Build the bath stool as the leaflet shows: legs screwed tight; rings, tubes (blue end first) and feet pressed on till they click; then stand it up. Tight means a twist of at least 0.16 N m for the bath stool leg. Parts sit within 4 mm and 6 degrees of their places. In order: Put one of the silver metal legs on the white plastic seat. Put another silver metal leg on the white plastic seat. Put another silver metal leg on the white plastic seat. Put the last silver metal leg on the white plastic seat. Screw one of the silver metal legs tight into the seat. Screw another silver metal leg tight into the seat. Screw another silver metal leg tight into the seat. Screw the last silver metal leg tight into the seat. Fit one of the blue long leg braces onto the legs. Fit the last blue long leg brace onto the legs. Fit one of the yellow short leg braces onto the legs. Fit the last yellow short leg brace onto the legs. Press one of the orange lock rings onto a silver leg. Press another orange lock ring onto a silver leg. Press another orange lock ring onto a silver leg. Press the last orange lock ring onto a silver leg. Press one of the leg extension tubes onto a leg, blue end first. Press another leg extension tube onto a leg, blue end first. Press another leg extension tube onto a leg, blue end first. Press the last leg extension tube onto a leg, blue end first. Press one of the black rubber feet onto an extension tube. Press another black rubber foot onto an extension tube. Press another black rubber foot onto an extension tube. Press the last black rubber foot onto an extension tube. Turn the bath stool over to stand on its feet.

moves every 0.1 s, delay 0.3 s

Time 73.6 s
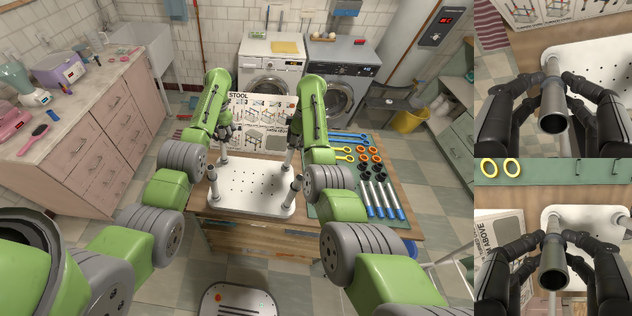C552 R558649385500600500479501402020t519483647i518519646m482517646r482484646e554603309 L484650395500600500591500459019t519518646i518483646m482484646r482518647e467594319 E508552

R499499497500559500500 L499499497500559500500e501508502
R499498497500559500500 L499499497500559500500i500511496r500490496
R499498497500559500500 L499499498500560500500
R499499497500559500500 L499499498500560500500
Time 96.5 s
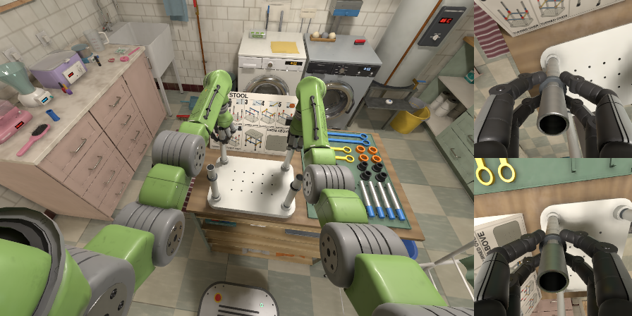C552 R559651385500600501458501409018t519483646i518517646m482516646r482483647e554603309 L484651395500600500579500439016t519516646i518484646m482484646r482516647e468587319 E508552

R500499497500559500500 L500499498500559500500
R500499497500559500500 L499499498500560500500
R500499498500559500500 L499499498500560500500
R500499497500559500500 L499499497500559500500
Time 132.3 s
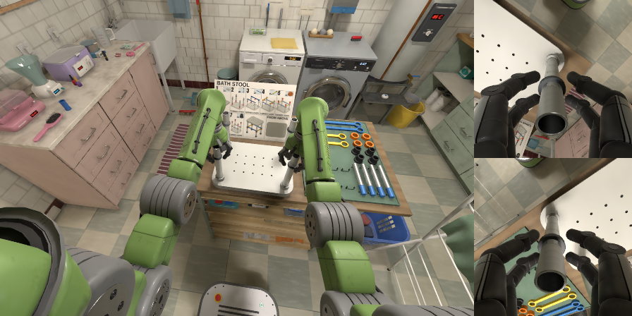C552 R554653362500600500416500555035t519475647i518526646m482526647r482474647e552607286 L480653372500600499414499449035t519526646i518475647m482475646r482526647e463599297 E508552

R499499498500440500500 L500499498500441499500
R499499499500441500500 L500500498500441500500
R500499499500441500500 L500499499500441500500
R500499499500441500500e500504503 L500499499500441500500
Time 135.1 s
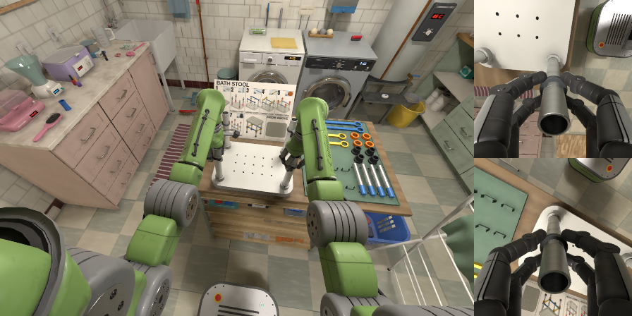C552 R554653362500600500401500485018t519484647i518519646m482517646r482486646e551602285 L480653372500600500470500405017t519517646i518484646m482485646r482517646e463605298 E508552

R497499499500559500500 L498499498500559500500
R497498500500559500500 L498499499500559500500
R497498500501559500500 L498499499500559500500
R497498500501559500500 L498499498500560500500
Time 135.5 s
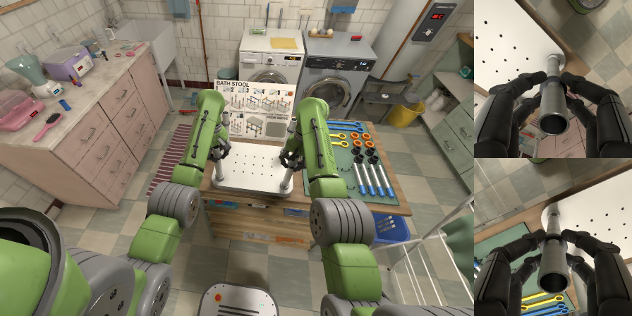C552 R554653362500600500419500559018t519484647i518518646m482517646r482486647e551599285 L480653372500600500412500453017t519517646i518484646m482484646r482517646e463608298 E508552

R498499500501559500500 L498499498500560501500
R498499500501560500500e500495502 L498499499500559501500e501500502
R498498500501560500500t499510496i500491497m500489496 L498499499500559500500
R498498501501559500500e500497502 L498499499500559500500e500500502
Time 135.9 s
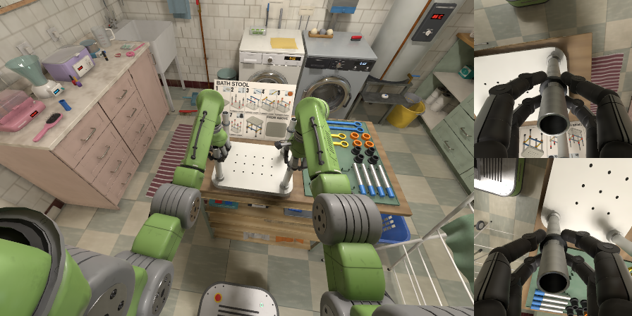C552 R554653362500600499496501600018t519484647i518518646m482516646r482485647e551593284 L480653372500600500409500540017t519517646i518484646m482484646r482517646e463611300 E508552

R498499501501559500500e500501503 L498499499500559500500e500499501
R499499501501560500500e500503502 L498499499500560500500i500514495m500511497r500487496e500498501
R499498501501556500500 L499499499500556500500
R499498502500536500500i500489497m500493498r500505498 L500499499500535500500i500510496m500510496r500484495
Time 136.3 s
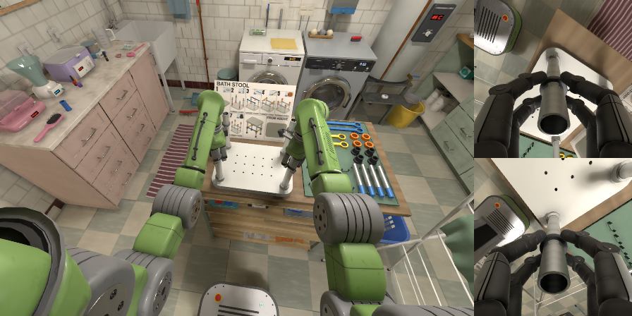C552 R554654362500600500582500558018t519484647i518518646m482517646r482487646e551592284 L480654373500600500484500599016t519516646i518484646m482486645r482518646e463613300 E508552

Ri500485496m500495499r500499500e499524504 L501500499500513500500
Re499525503
R499498501501501500500 L501499499
hold
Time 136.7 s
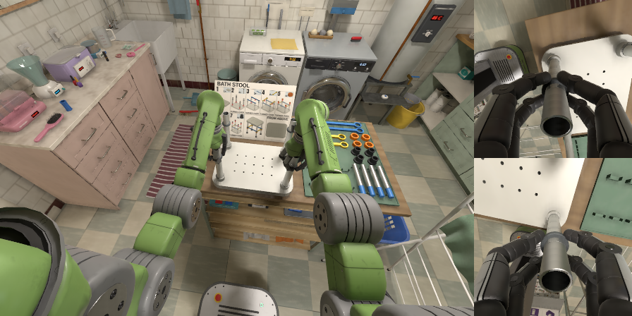C552 R554654362500600499600500508023t518482647i518522647m482514646r482493644e552592285 L480654373500600500536500593007t520512644i518489645m482485646r482522648e464614301 E508552

hold
Rt500509497i500489497m500495498 Lt499498499i500507497
Rt500503499i500496499m500498499 Lt499502500i500502499m500506498r500487496
Rt500499500i500501500m500501500r500499500 Lt499509502i500492501m500496500r500497498
Rt500499500i500501500 Lt499514502i500486502m500489501r500504499
Rt500498500i500502500m500502500r500497500 Lt499513502i500485502m500488501r500505499
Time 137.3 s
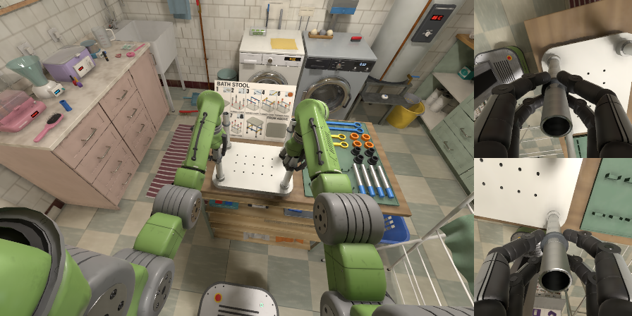C552 R554654362500600500600500508023t519482647i518521647m482514646r482492645e552592284 L480654373500600500536500593007t520512644i518489645m482485646r482522648e464614300 E508552

Rt500498500i500502500m500503500r500496500 Lt498509501i500489501r500506500
Rt500495499i500505499m500508500r500490500 Lt499503500i500495500m500496500r500503500
Rt500492499i500507499m500512500r500482501 Lt499500500i500499500
Rt500495500i500505500m500511501r500480502
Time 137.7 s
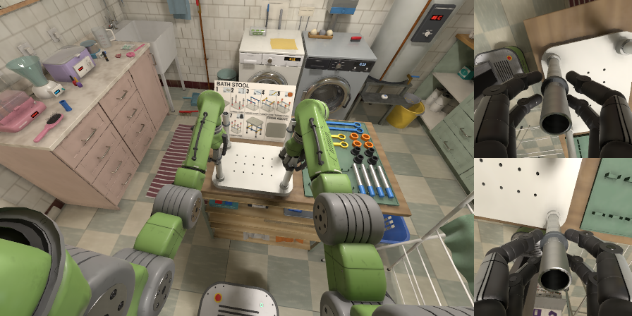C552 R554654362500600500600500507029t519479647i518524647m482515646r482491644e551592285 L480654373500600500537500593034t519526646i518476646m482475647r482525647e464614301 E508552

Rt500498500i500501500m500506501r500486502
R500497498i500497500m500501501r500496501 L500496498
R500484498r500502501e500501503 L500483498
R500470498m500499500r500503500 L500468498
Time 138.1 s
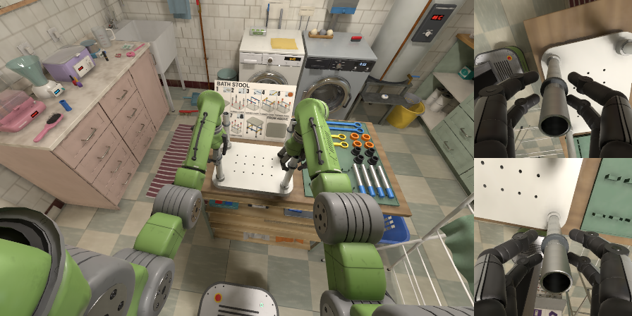C552 R554654362500600500600500507041t519473647i518530647m482526646r482474646e552592284 L480654372500600500537500593038t518527647i518473646m482473647r482527647e464614300 E508552

R500462498 L500457499
R500460499e501496508 L498455498500499500500t500498500i500502500m500502500r500498500
R500465499 L492461496500496500500t500496499i500505499m500506499r500494499
R501474499e501497508 L483472492500491500500t500499500i500501500m500502500r500498500
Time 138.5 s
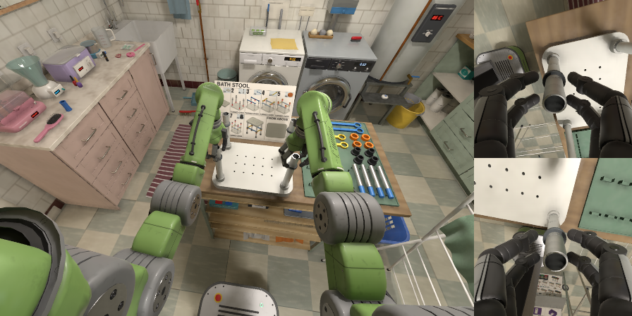C552 R554644362500600501600500507038t519473647i518527647m482526647r482473647e551589284 L480643372500600500537500593037t518527647i518473647m482473647r482527647e464606301 E508552

R500485499 L471486487499486500500
L460498482499483500500
L452509478499482500500
L448515476499482500500m500499500r500501500
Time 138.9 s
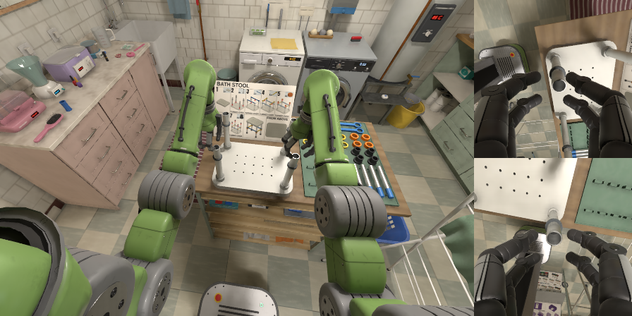C552 R554633362500600500600500507038t519473647i518527647m482526647r482473646e551589286 L474631370500600501528499596032t518524646i518476646m482477646r482523646e462597299 E508552

L447520476499482500500
R500499499 L447522476499483500500
L448523475499483500500
L448523474499483501500
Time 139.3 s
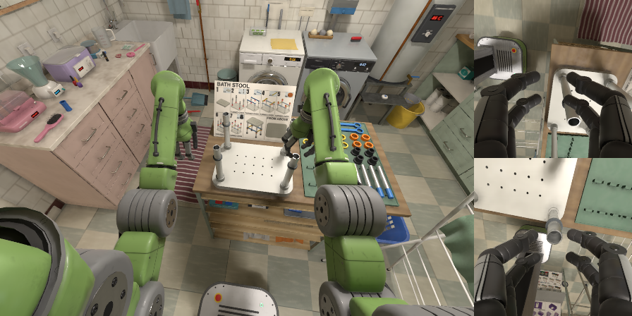C552 R554632362500600500600500507038t519473647i518527647m482526647r482473646e552588287 L451636360501600500498500600034t518525646i518475646m482475647r482525647e452601288 E508552

L449523473500484501500
L450521472500484501500
L451520469499484501500
L452518467499484501500
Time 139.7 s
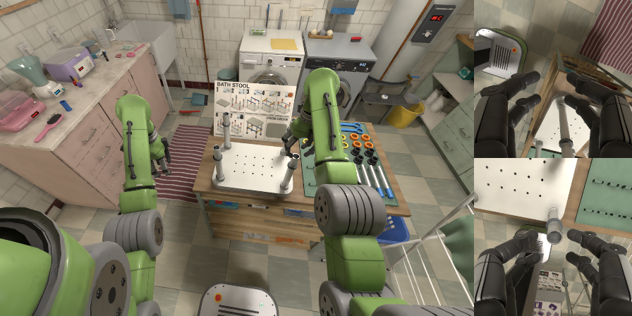C552 R554632362500600500600500507038t519473647i518527647m482526647r482473646e552588287 L431645351501600499476501597034t518525646i518475646m482475647r482525647e447606281 E508552

L453517465500484501500
L455515464500485501500
L463512467500487501500
L469510470499488501500
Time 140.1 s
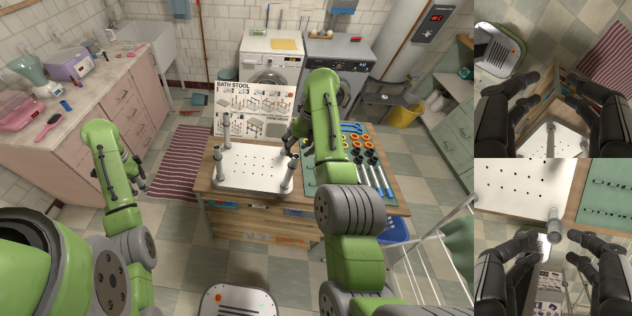C552 R554632362500600500600500507038t519473647i518527647m482526647r482473646e552588287 L409654338501600500453501588034t518525646i518475646m482475647r482525647e442613273 E508552

L471508470499489501500
L470507468500488501500
L466508462500486501500
L464509456499485501500
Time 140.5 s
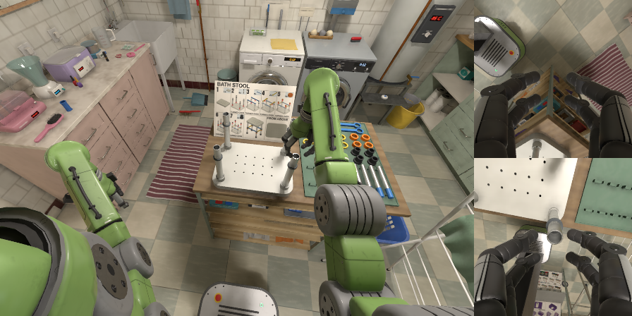C552 R554632362500600500600500507038t519473647i518527647m482526647r482473646e552588287 L393659324501600500436501577034t518525646i518475646m482475647r482525647e440618267 E508552

L463508452499485501500
L463508452500484501500
L465507454500485501500
L469506458499487501500
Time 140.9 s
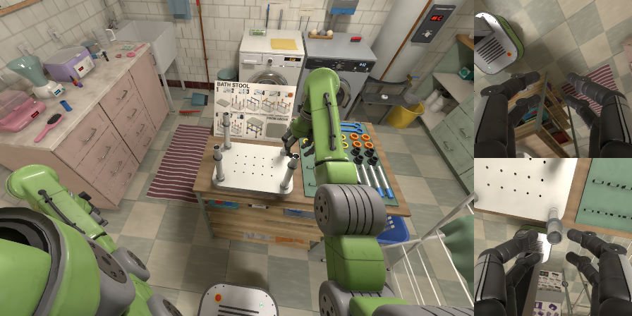C552 R554632362500600500600500507038t519473647i518527647m482526647r482473646e552588287 L378663307501600500421501562034t518525646i518475646m482475647r482525647e437620263 E508552

L475504466499489501500
L482502476499492502500
L491501487
L498499495500499501500
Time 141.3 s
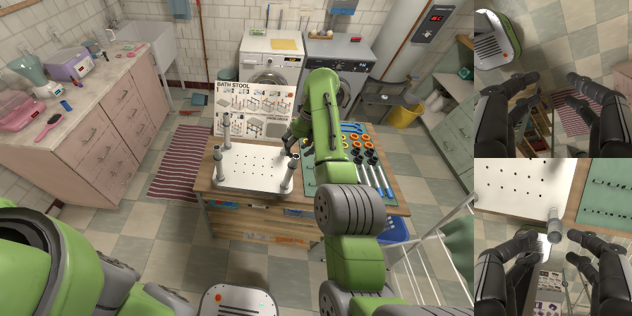C552 R554632362500600500600500507038t519473647i518527647m482526647r482473646e552588288 L363667288501600500410501544034t518525646i518475646m482475647r482525647e433622259 E508552

hold
hold
hold
hold
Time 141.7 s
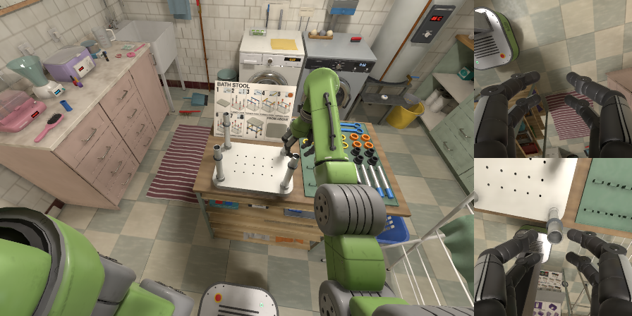C552 R554632362500600500600500507038t519473647i518527647m482526647r482473646e552588287 L360667284500600500408500539034t518525646i518475646m482475647r482525647e430622258 E508552

L501499500
R501500499
hold
hold
hold
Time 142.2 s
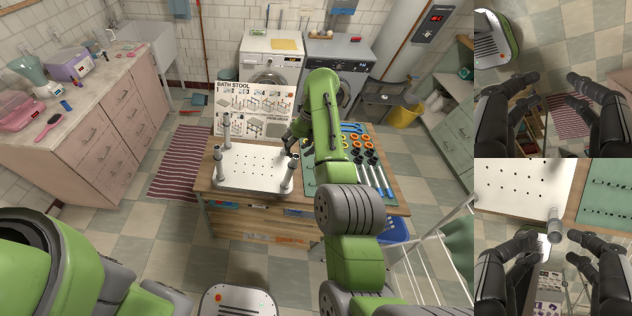C552 R554632362500600500600500507038t519473647i518527647m482526647r482473646e552588287 L360667284500600500408500539034t518525646i518475646m482475647r482525647e430622258 E508552

B500498503
B501493511
L502499499 B503486524
B506478536
B507471547
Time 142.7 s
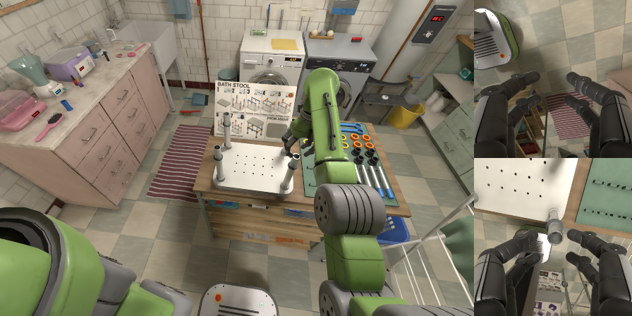C552 R555632363500600500600500507038t519473647i518527647m482526647r482473646e553589287 L360667284500600500408500539034t518525646i518475646m482475647r482525647e431622258 E508552

B509465556
R503500499 B510460564
B511457570
B512455575
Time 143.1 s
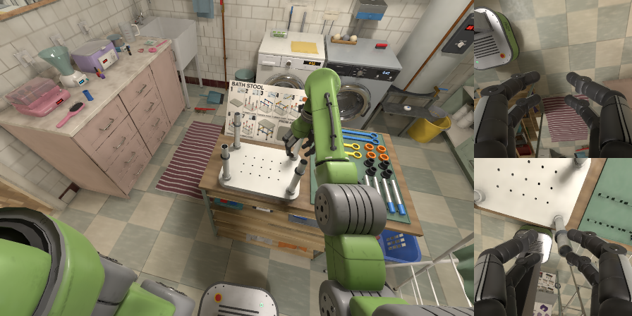C552 R555632363500600500600500507038t519473647i518527647m482526647r482473646e553589286 L361667284500600500408500539034t518525646i518475646m482475647r482525647e431622260 E508552

B513454577
B513455575
B512457572
B511459568
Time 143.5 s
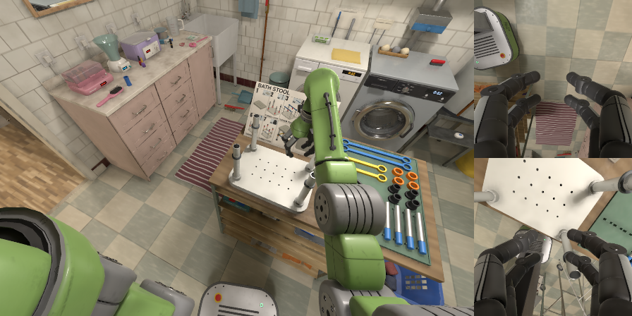C552 R554632363500600500600500507038t519473647i518527647m482526647r482473646e551589287 L360667284500600500408500539034t518525646i518475646m482475647r482525647e429622261 E508552

B510463561
Le500493500 B508468552
B506474542
Le500494501 B504481531
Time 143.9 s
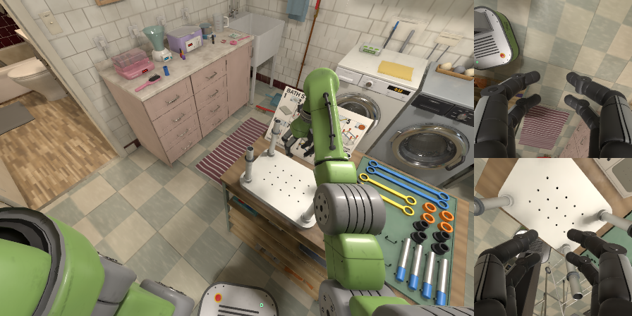C552 R554633363500600500600500507038t519473647i518527647m482526647r482473646e551588288 L360667284500600500408500539034t518525646i518475646m482475647r482525647e430622259 E508552

B503489519
hold
B500499501
B500499502
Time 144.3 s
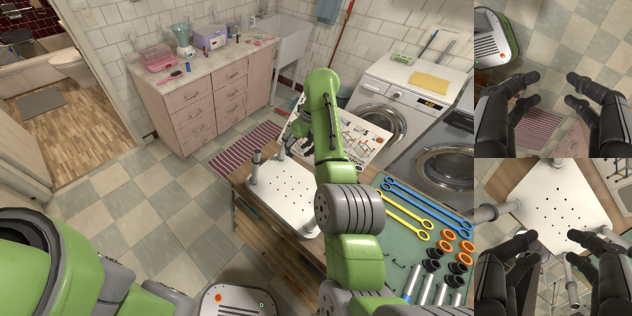C552 R554633363500600500600500507038t519473647i518527647m482526647r482473646e551588287 L359667284500600500408500539034t518525646i518475646m482475647r482525647e429621259 E508552

B500498504
B501497506
B501495507
B501494509
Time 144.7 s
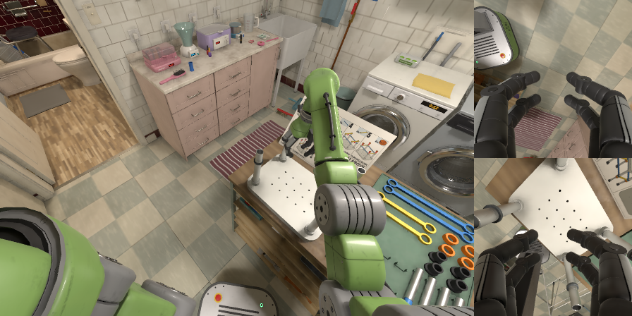C552 R554632363500600500600500507038t519473647i518527647m482526647r482473646e553588287 L360668284500600500408500539034t518525646i518475646m482475647r482525647e431621258 E508552

B501493510
B502493512
B502492513
B502492514
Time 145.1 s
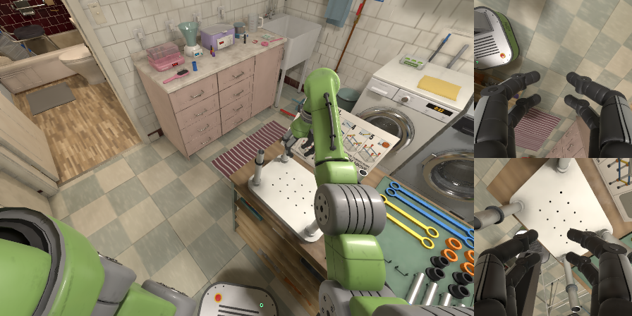C552 R554632363500600500600500507038t519473647i518527647m482526647r482473646e552589288 L360667284500600500408500539034t518525646i518475646m482475647r482525647e431621258 E508552

B502491515
B502491515
B502490516
B502490516
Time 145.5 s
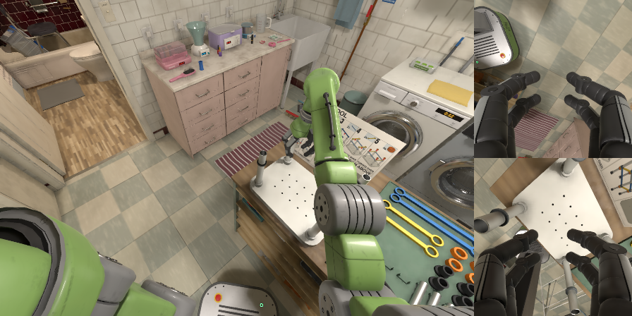C552 R554632363500600500600500507038t519473647i518527647m482526647r482473646e552588287 L360667284500600500408500539034t518525646i518475646m482475647r482525647e431621259 E508552

B502489517
B502489517
B502490517
B503490517
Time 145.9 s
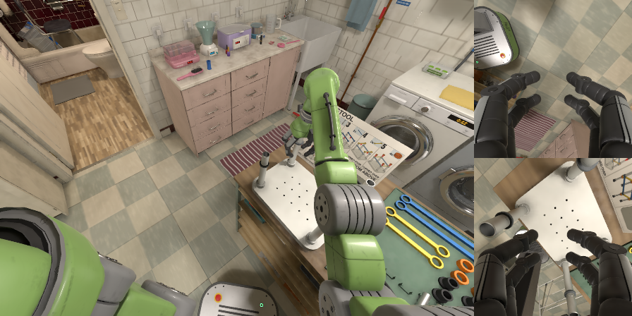C552 R554632363500600500600500507038t519473647i518527647m482526647r482473646e552588287 L360667284500600500408500539034t518525646i518475646m482475647r482525647e430621259 E508552

B503490517
B502490516
B501491515
B502491514
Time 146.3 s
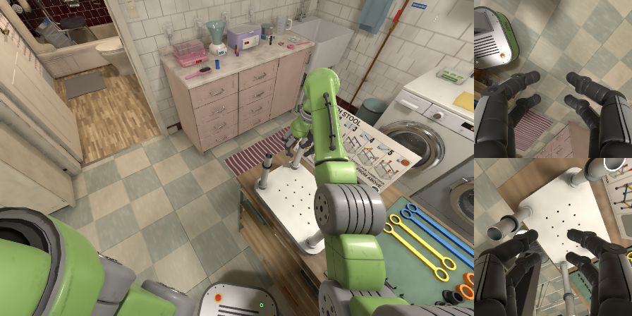C552 R554632363500600500600500507038t519473647i518527647m482526647r482473646e552589287 L360667284500600500408500539034t518525646i518475646m482475647r482525647e430621259 E508552

B502492513
B502492512
B501493511
B501494510
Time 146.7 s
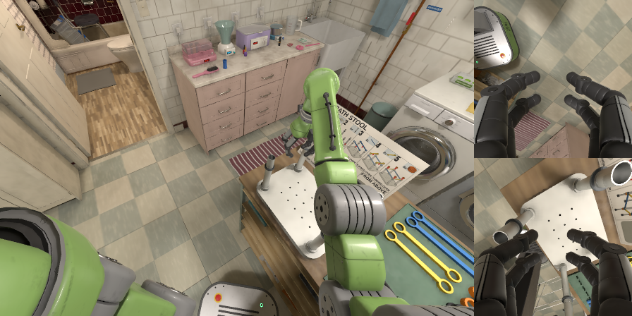C552 R554632363500600500600500507038t519473647i518527647m482526647r482473646e552588287 L360667284500600500408500539034t518525646i518475646m482475647r482525647e430621259 E508552

B501495509
B501496507
B501497505
B501498504
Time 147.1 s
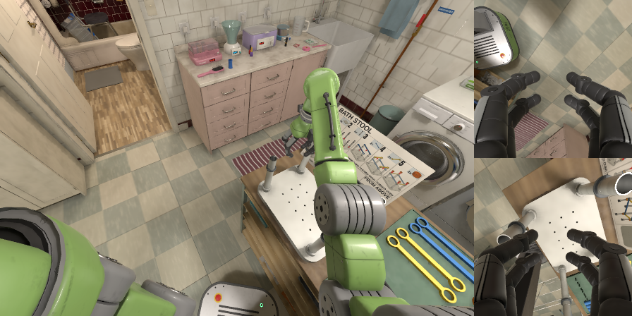C552 R554632363500600500600500507038t519473647i518527647m482526647r482473646e552588287 L360667284500600500408500539034t518525646i518475646m482475647r482525647e430621258 E508552

hold
hold
B500499501
B500498502
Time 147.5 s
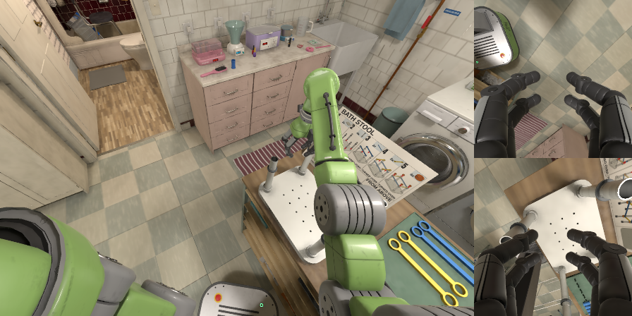C552 R554632363500600500600500507038t519473647i518527647m482526647r482473646e552588288 L360667284500600500408500539034t518525646i518475646m482475647r482525647e431621258 E508552

B500498504
B500497505
B501496506
B501496506
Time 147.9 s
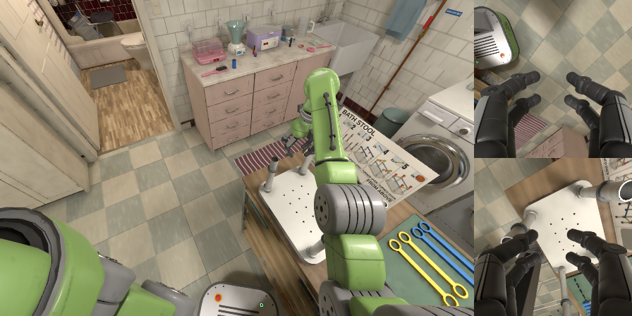C552 R554632363500600500600500507038t519473647i518527647m482526647r482473646e552588288 L360667284500600500408500539034t518525646i518475646m482475647r482525647e431621258 E508552

B501496507
B501495508
B501495508
B501495508
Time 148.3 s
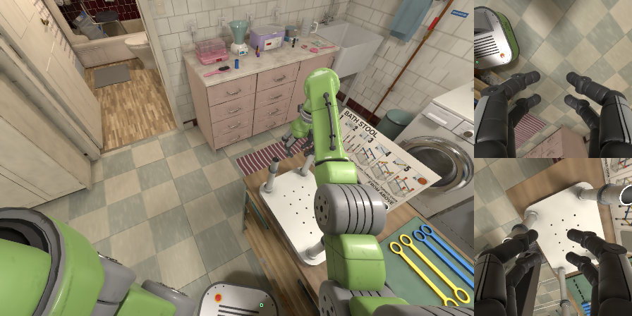C552 R554632363500600500600500507038t519473647i518527647m482526647r482473646e552589288 L360667284500600500408500539034t518525646i518475646m482475647r482525647e431621258 E508552

B501495508
B501495508
B501496507
B501496506
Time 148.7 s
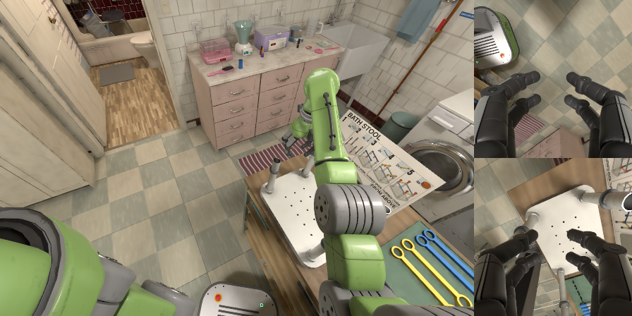C552 R554632363500600500600500507038t519473647i518527647m482526647r482473646e552588288 L360667284500600500408500539034t518525646i518475646m482475647r482525647e431621258 E508552

B501497505
B500497505
hold
B500499502
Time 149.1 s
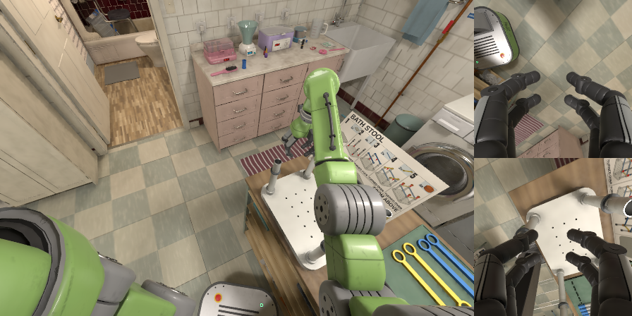C552 R554632363500600500600500507038t519473647i518527647m482526647r482473646e552588287 L360667284500600500408500539034t518525646i518475646m482475647r482525647e431621258 E508552

hold
hold
hold
E492501
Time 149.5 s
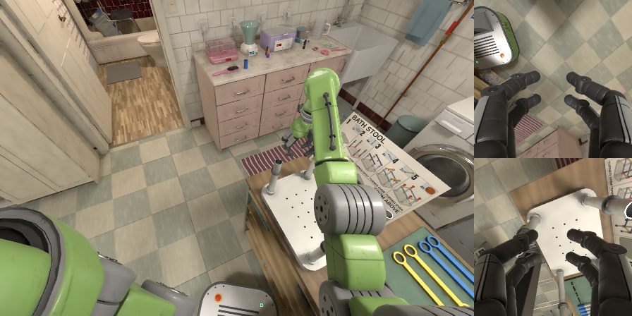C552 R554632363500600500600500507038t519473647i518527647m482526647r482473646e552589288 L360667284500600500408500539034t518525646i518475646m482475647r482525647e431621258 E508552

E470504
E438508
E405512
E380515
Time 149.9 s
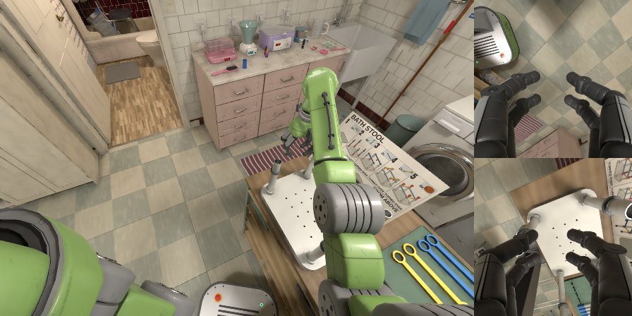C552 R552632364500600500600500509038t519473647i518527647m482526647r482473646e551588288 L359667282500600500407500537034t518525646i518475646m482475647r482525647e430621257 E507552

E367516
E368516
E383514
E412511
